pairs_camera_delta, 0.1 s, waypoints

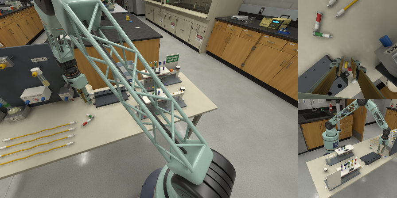R -493 12 904, 0 70 71, -89 -32 32, 30. Base. Camera 682, 0 -70 -71

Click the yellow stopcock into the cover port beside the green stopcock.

position x=+1 y=+4 z=+4 rotation rx=+0.1 ry=+0.6 rz=+0.1 | base forward=+0 left=+0 turn_left=+0.0
